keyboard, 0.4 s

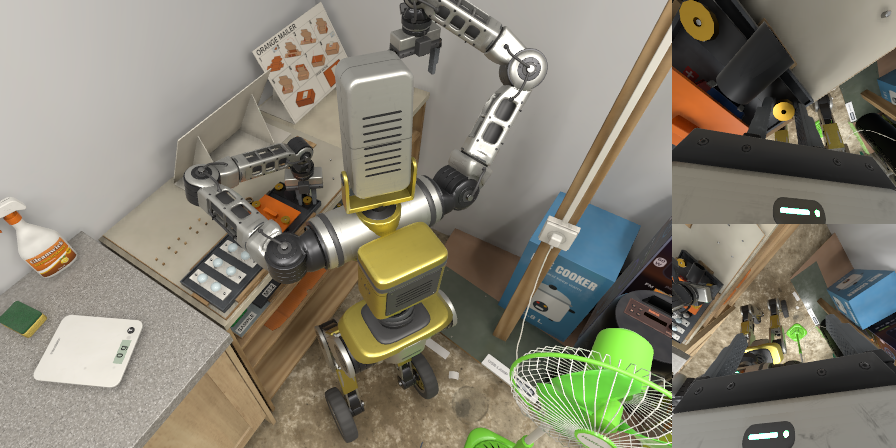R 156 650 987, 0 100 0, 90 0 43, 110. L -147 1034 919, 0 100 0, 100 0 5, 33. Base. Camera 1088, -4 78 62, 100 6 0

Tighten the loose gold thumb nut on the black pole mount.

L> r1 q51
